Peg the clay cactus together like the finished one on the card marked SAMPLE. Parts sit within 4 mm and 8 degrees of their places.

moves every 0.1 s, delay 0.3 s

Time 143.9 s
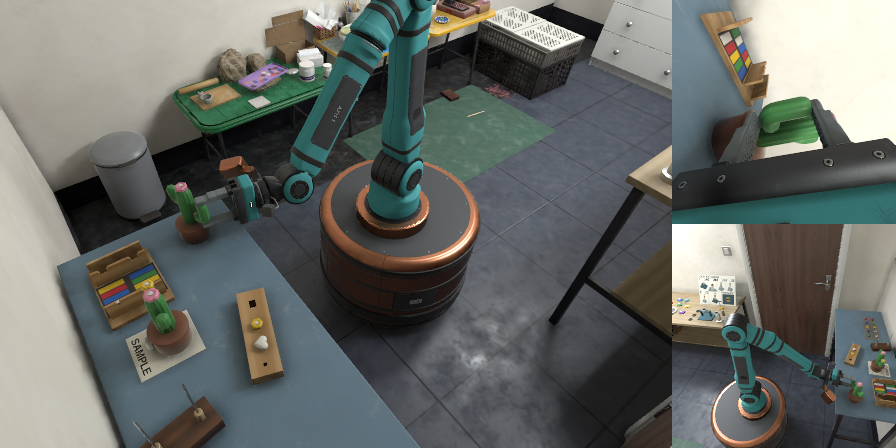C546 R420682434410501457499400500060

R496499504
hold
hold
R500499501
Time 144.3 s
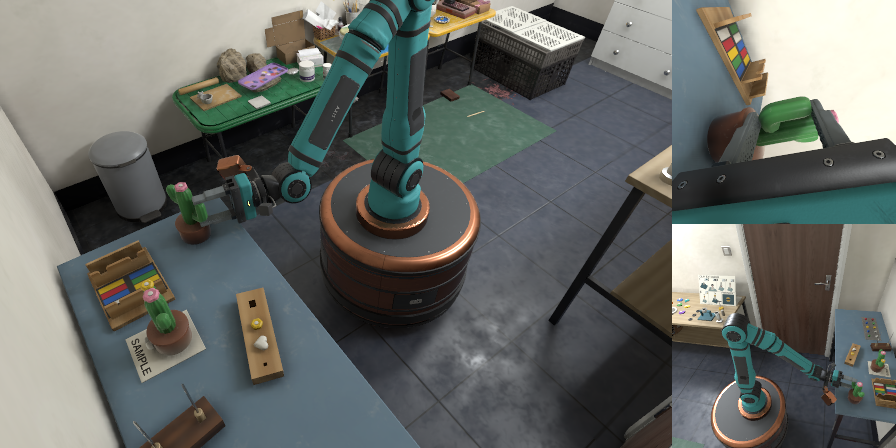C546 R418682435410501457499400500060

hold
hold
R500499501500500500510
hold
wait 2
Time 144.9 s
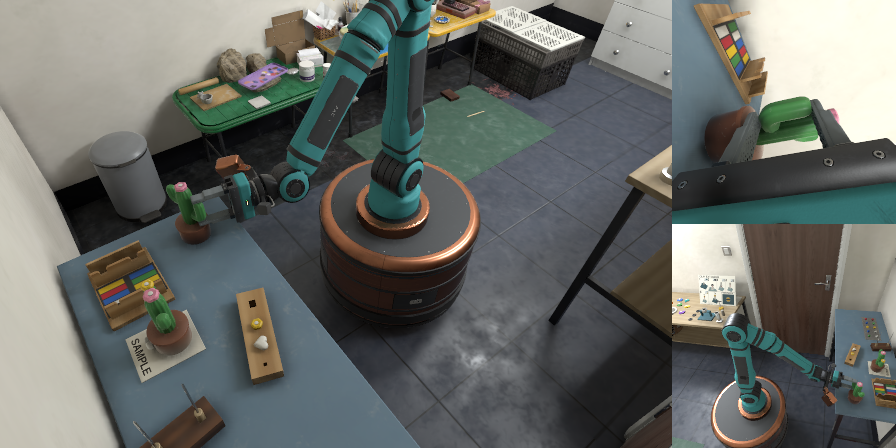C546 R418682436410501457499400500060

R504498502
R509498504
R517498505499500499500
R525497503497501498500
R534495494491503494500
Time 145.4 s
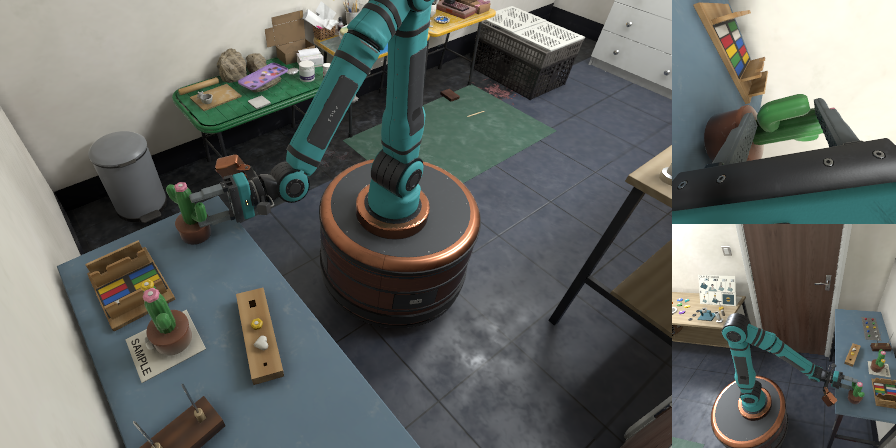C546 R418682436410501457499400500070

R541491480483507487500
R545490465476510481467
R546489455473512478500
R543492449473512476500
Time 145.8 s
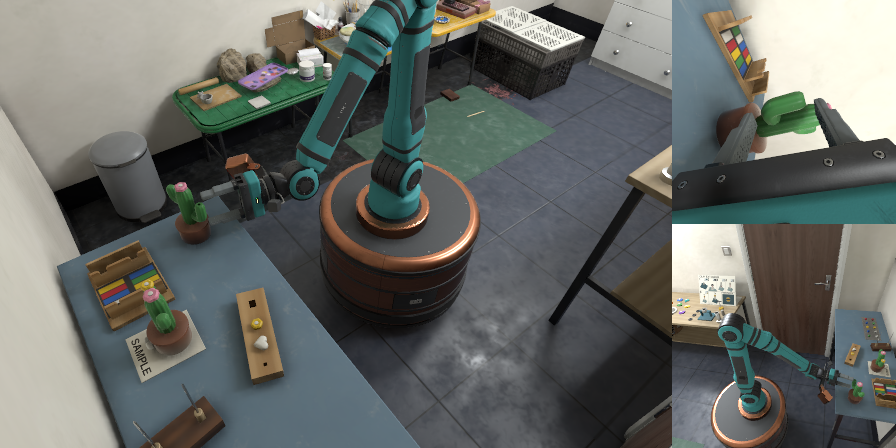C546 R427682436409502459495400507070

R539493444473512474500
R535495441474513473500
R531496438475514472500
R526499435476515471500
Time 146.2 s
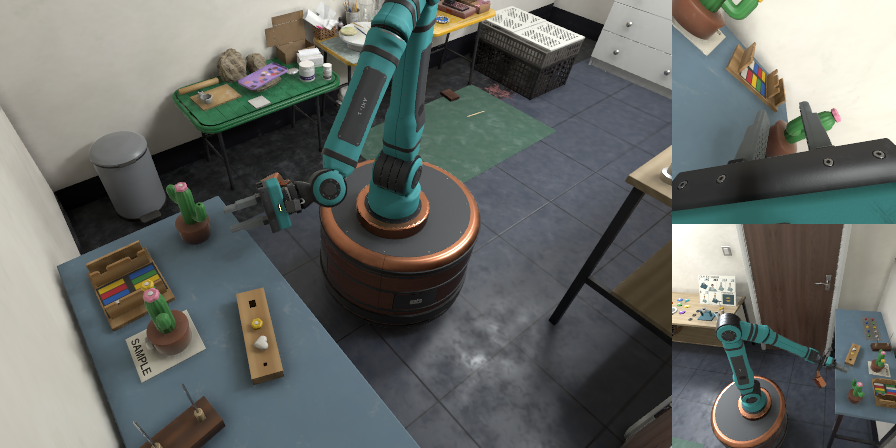C546 R442679421406516470473412539037

R522501433476515471500
R518504432477516470500
R515506432478517470500
R512511432479518469500
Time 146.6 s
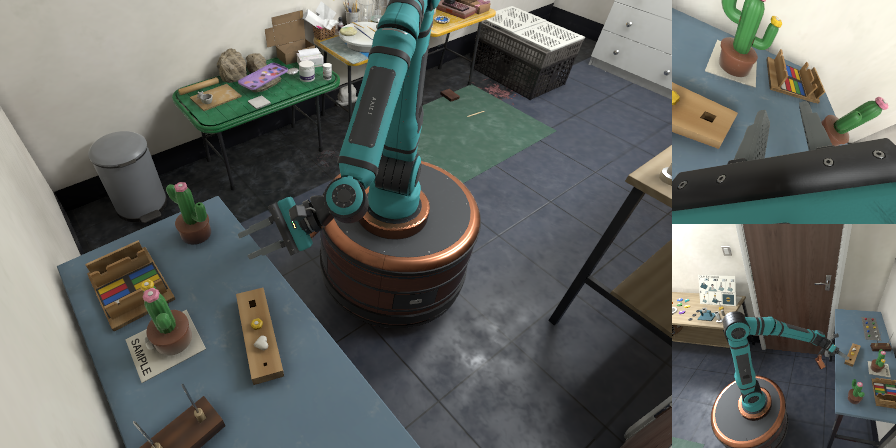C546 R453678400411540479457441568037

R510517434480518469500
R507522443483516471500
R505526458487513476500
R502524474493509483500
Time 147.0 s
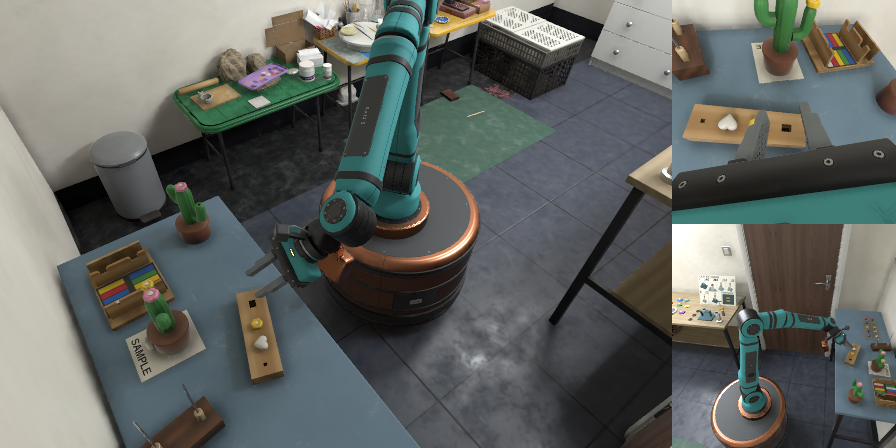C546 R459681376426565483459477588037

R500518488497505491500
R499511496
R499504500500500499500
hold
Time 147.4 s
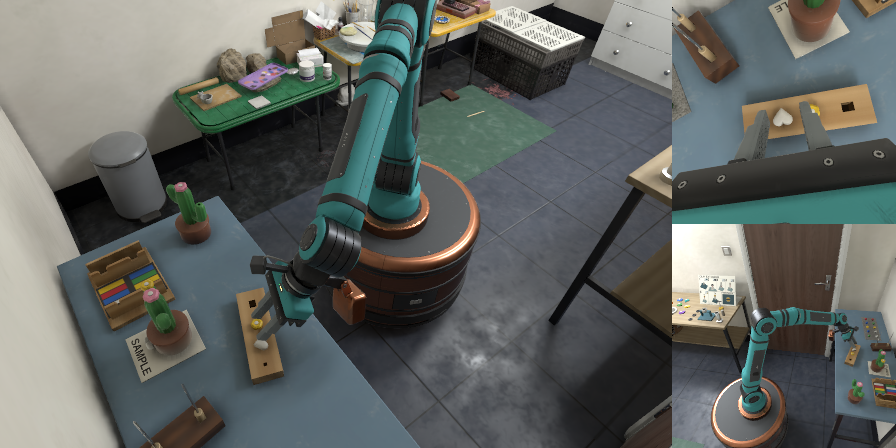C546 R462690361444581483470499595037

R499499501
hold
hold
hold
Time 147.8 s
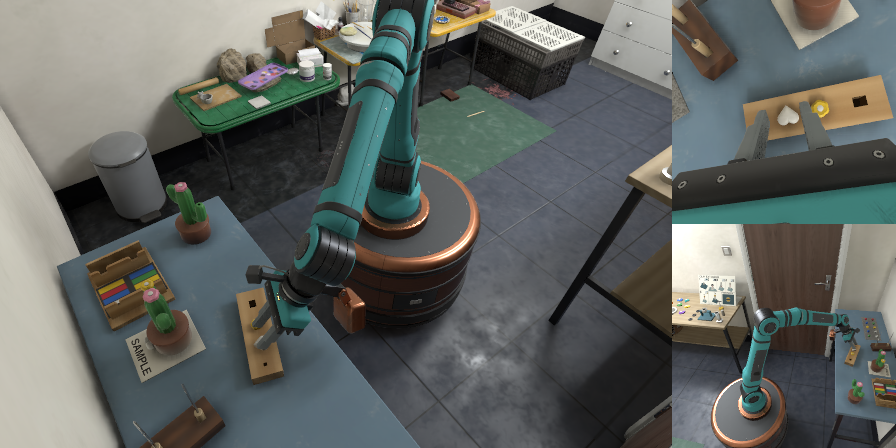C546 R462692361445582483471500596037

hold
R499498502
hold
R499498502
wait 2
R500505501
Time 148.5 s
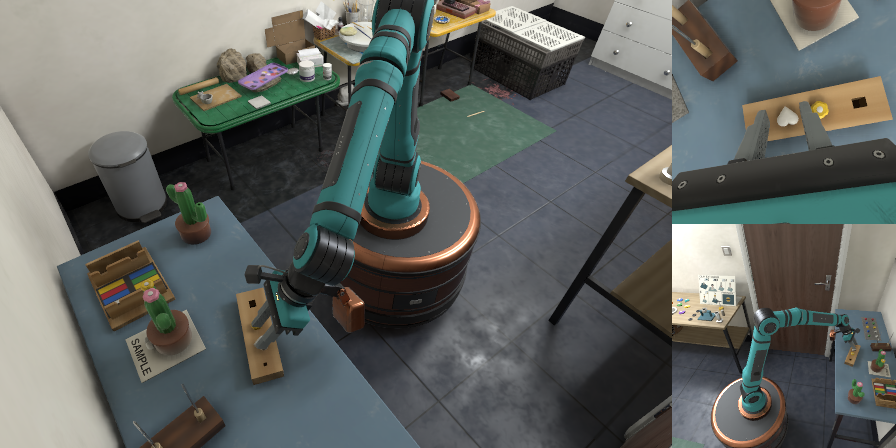C546 R461692361445582483471500596037

R500511501
R500516501
R500516501
R500512502
R500507501
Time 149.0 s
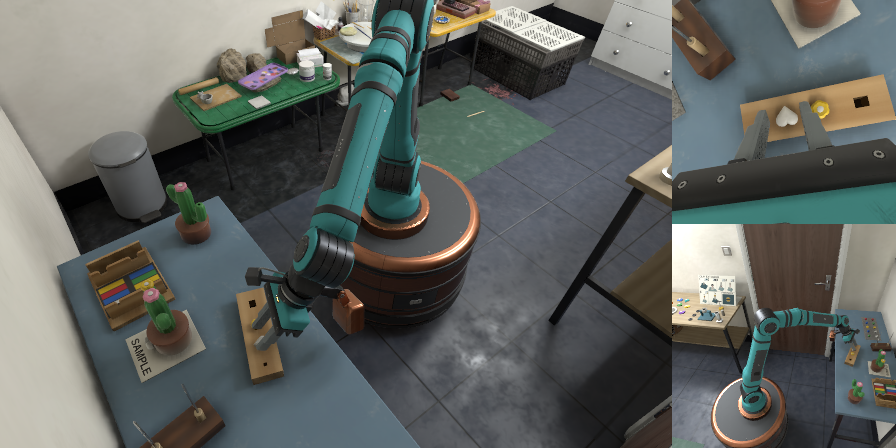C546 R461695361445582483471500596037

R500502501
R500500501500500500463
hold
hold
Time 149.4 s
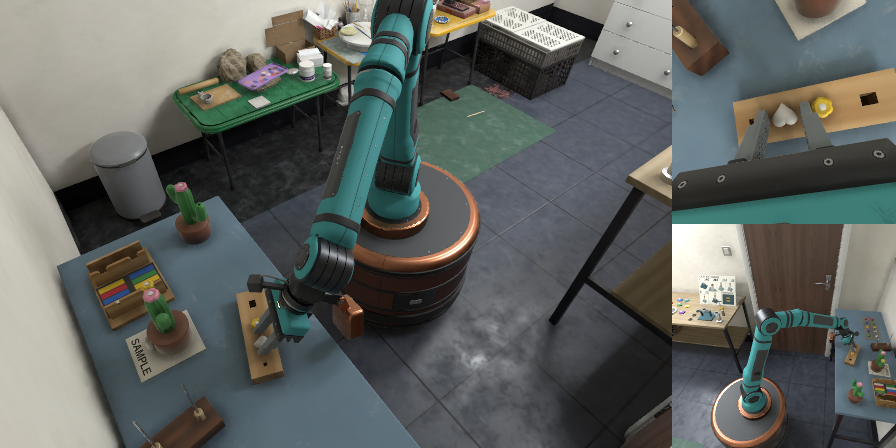C546 R461699361445582483471500596037

hold
R500498501
R500493501
R500486502
R500478505498502498500
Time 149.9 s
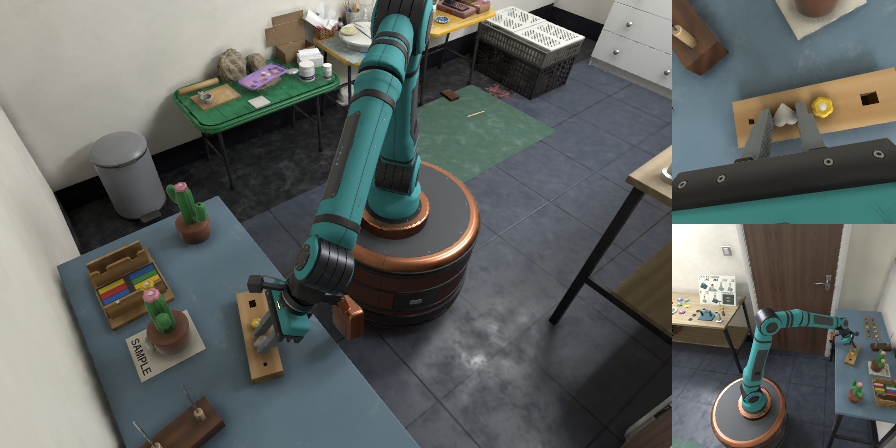C546 R461699361445582483471500596029

R501473512495504495500
R502471527489510487500
R504472543482516479500
R503473555477521474500
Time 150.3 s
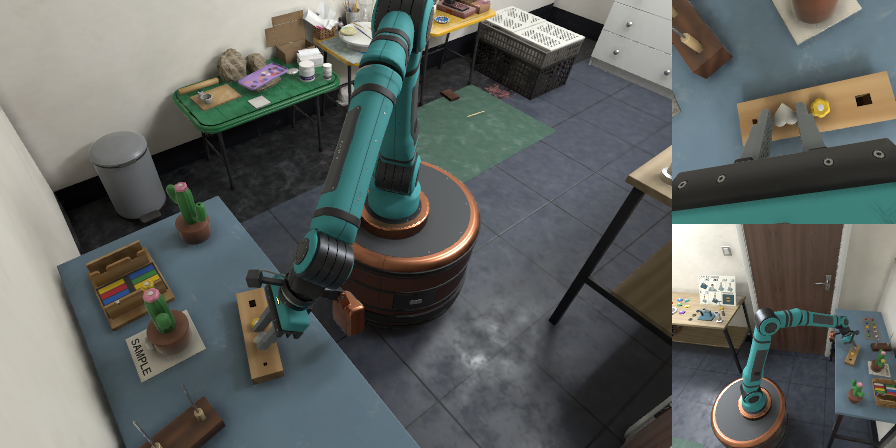C546 R461692363448583482474504596029

R502474562476524473500
R498477564476526473500
R495480565476527474500
R491485565476528475500
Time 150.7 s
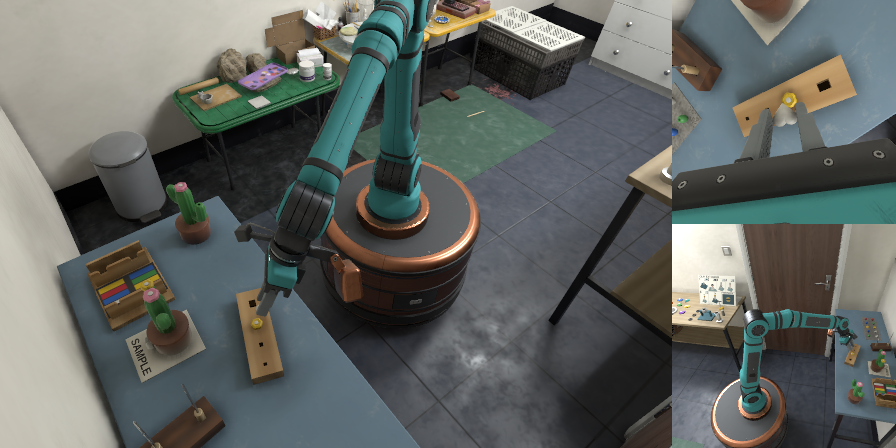C546 R462683382468590470504533594029

R487488566476529477500
R483492565477531478500
R479495565478532479500
R476499564478533480500
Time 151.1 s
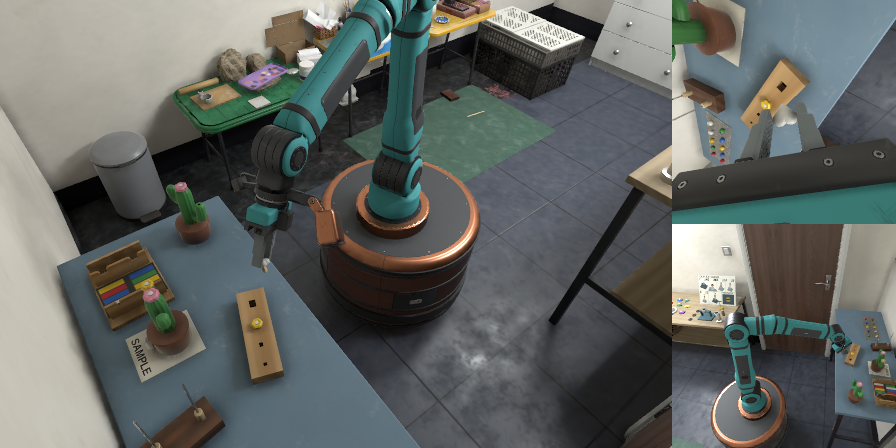C546 R459679401482587455541549577029

R473503563478534481500
R469506562478535482500
R466510560479535482500
R463514558479536482500
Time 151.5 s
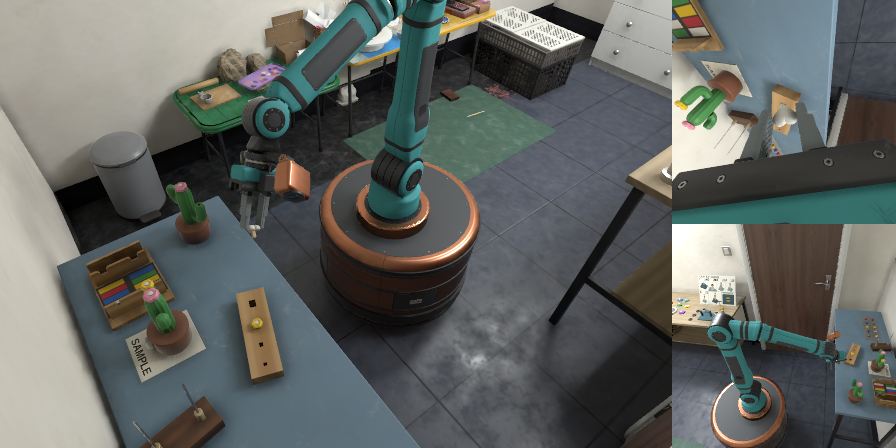C546 R451678424482577439578549540029

R461518556480536482500
R460522552480536483500
R460525545481535483500
R463527532483530484500
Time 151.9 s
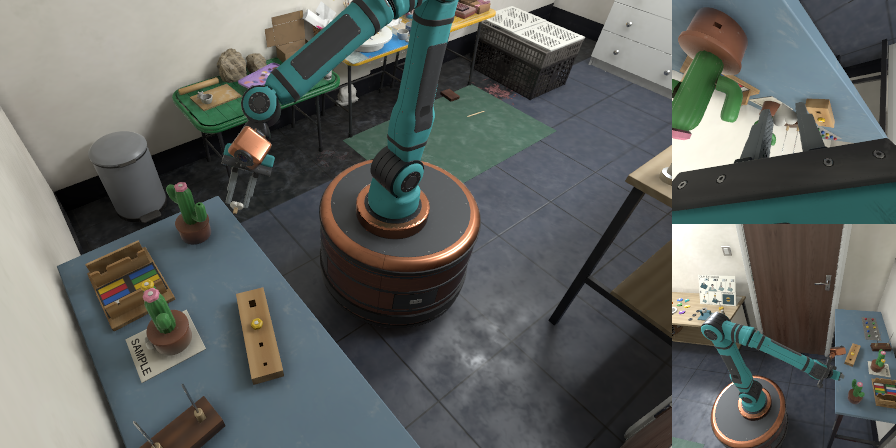C546 R438682444471566430594532491029

R469525519487524486500
R479520507491516490500
R489512500495509494500
R496506498497504497500
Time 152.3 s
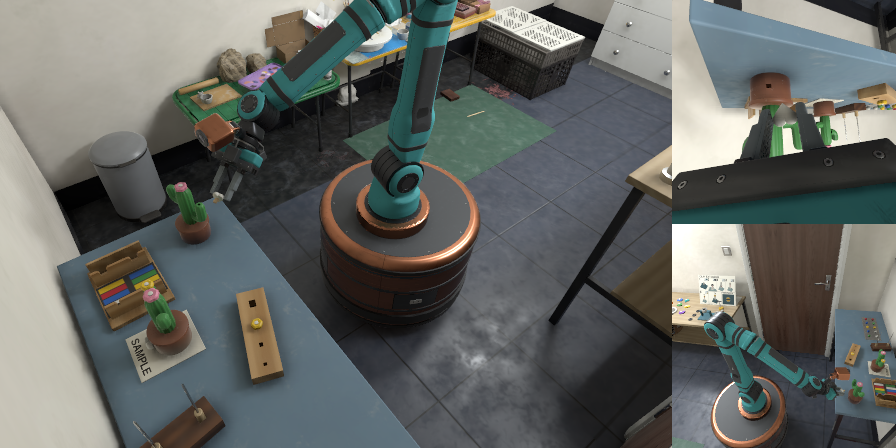C546 R423692457457558431586505450029

hold
hold
hold
hold
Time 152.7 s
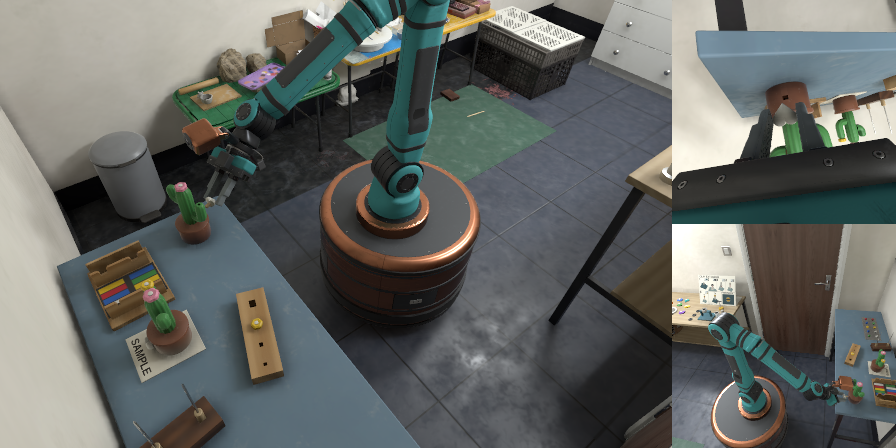C546 R421695456455557431583500445029

hold
R501499499
R502499498
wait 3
R501505500501500501500
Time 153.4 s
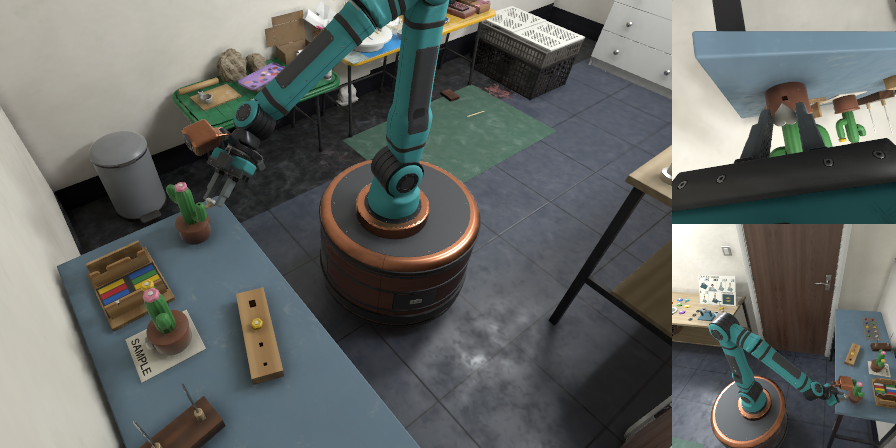C546 R422695456455557432583500445029

R500511499
R499514498
R499513497
R499510496
R499506496
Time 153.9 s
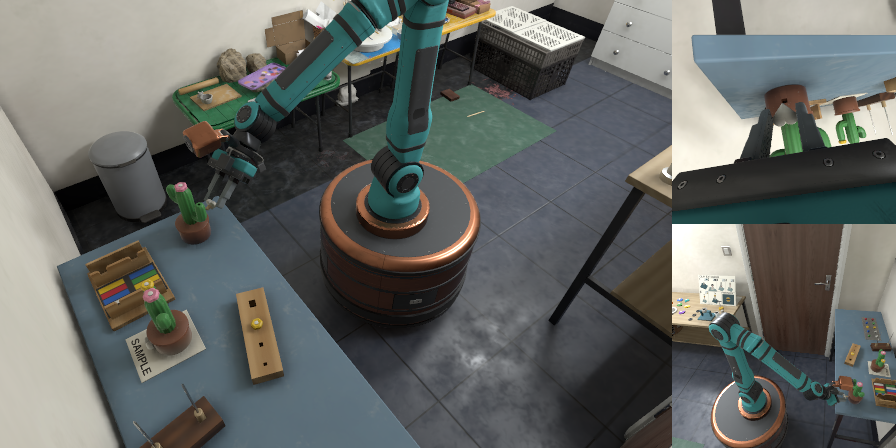C546 R421697455455558432583501445029

R498502496
R498500497
R498499497
R498500497
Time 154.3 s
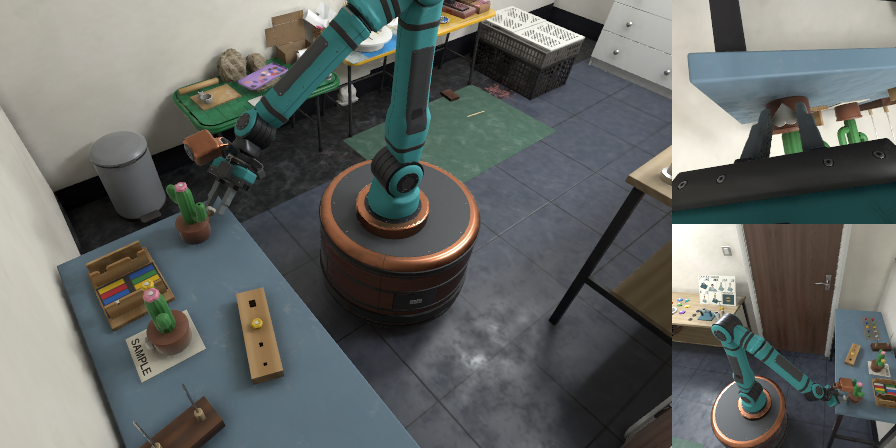C546 R421701454455558432583501445029

R499500497
R498500497
R498499496
R497498494
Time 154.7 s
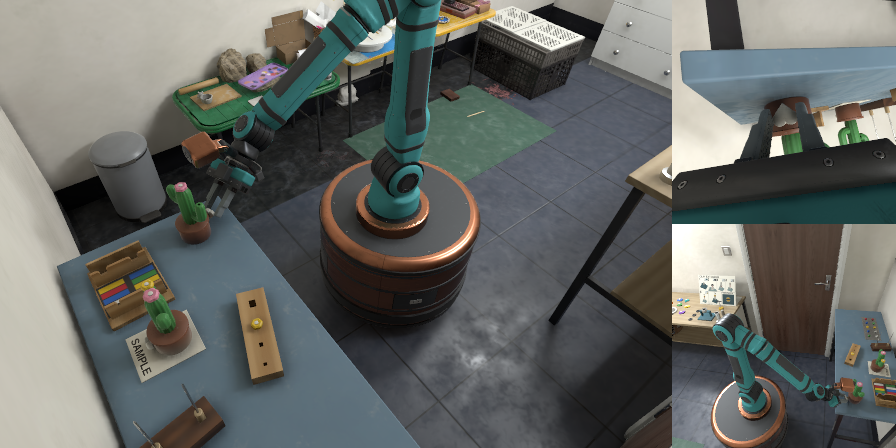C546 R420702453455558432583501445029

R497498494501500501500
R497498494
hold
hold
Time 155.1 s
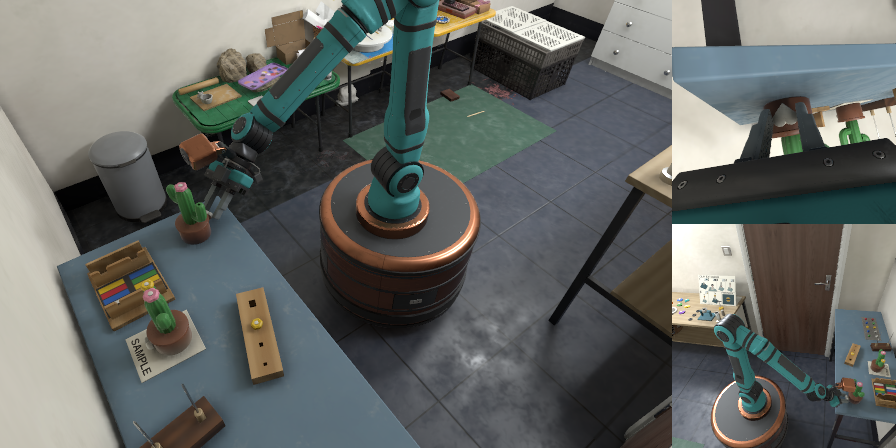C546 R419702451455558432583501445029

hold
R501499500500500500510
R501499500500500500509
hold
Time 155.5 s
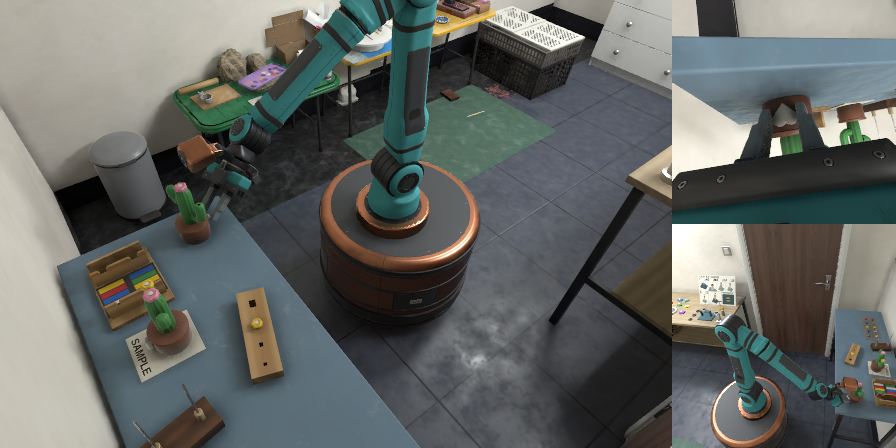C546 R418702450454558433583502445029

hold
R501498501
R503495504
R507490507
R514483504499498501500
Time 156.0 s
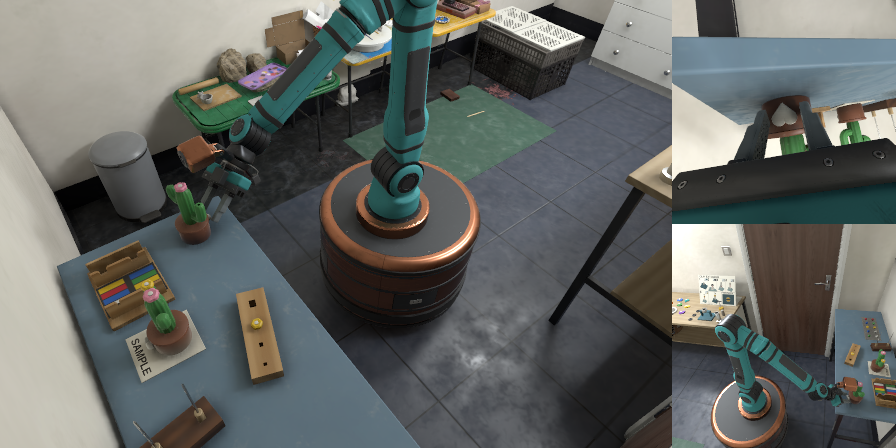C546 R418702450454558433583502445038

R521475496498496502500
R529468479497492501500
R536463463497488500495
R540461451498484496500
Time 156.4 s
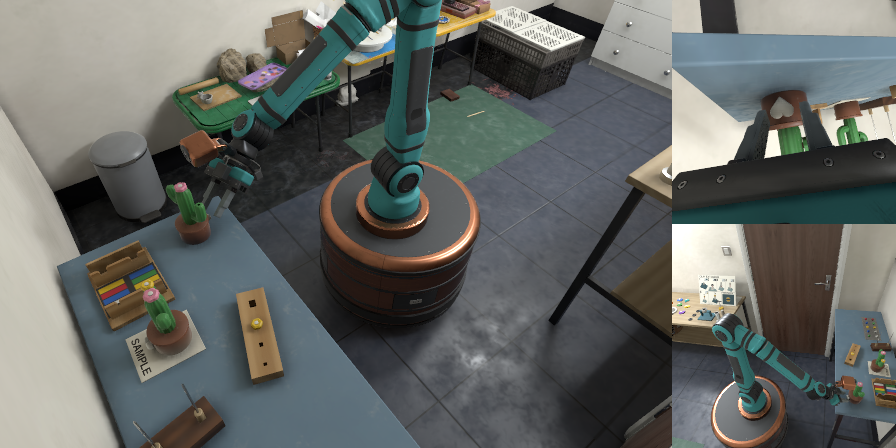C546 R422697451455557431584502446038

R541463445500481493500
R541468442503480490500
R540473439507480489500
R538479437511480488500
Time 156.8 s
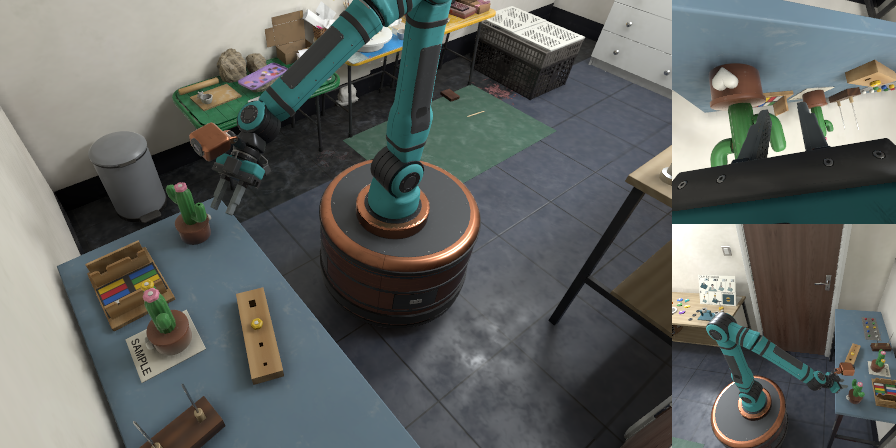C546 R434684436469557424592498461033

R535485435515481487500
R530494434519484487500
R527501434523487489500
R522508434527490491500
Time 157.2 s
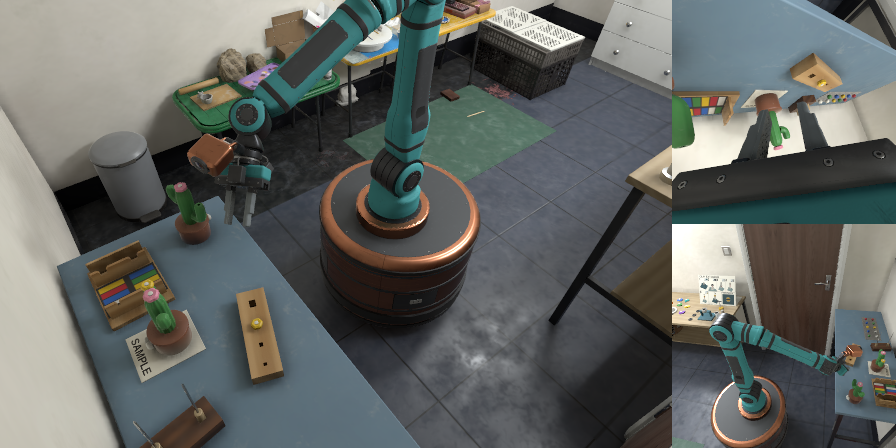C546 R448677415495568427598489482033

R518514435530494494500
R513522437533498499500
R510527441534502503500
R506529452532505507500
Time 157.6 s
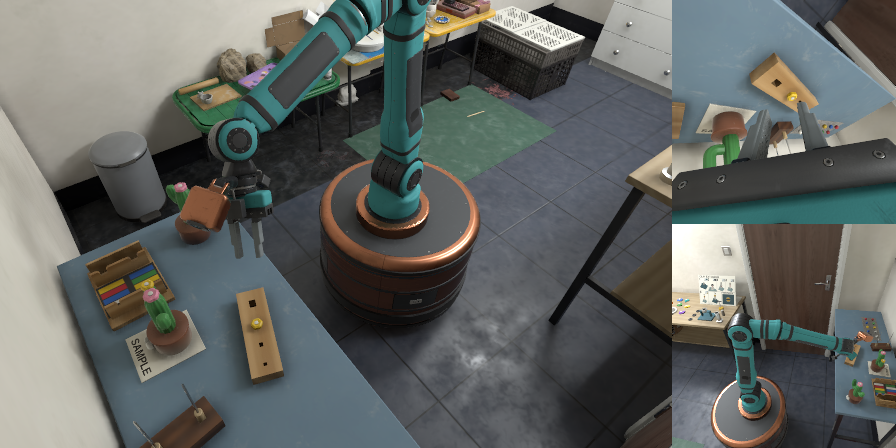C546 R456679392512587452598481490033

R503528465527507508500
R501522481520506507500
R500515492513505505500
hold
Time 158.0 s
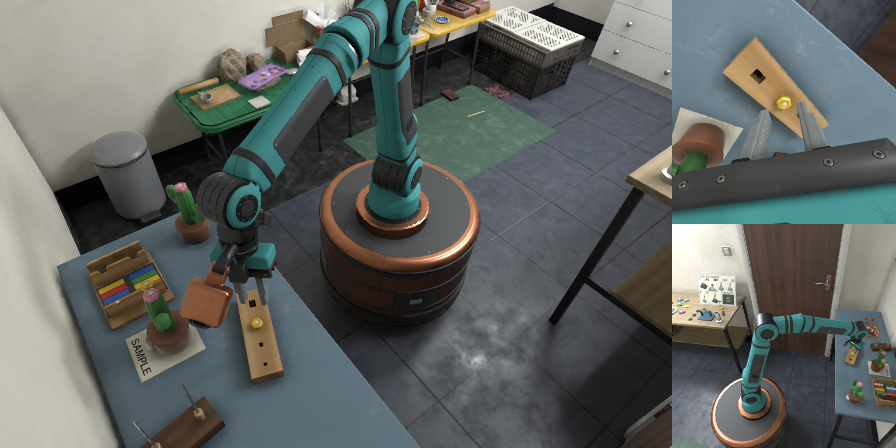C546 R459689374505599489598493481033

R500502500502501502500
hold
hold
hold
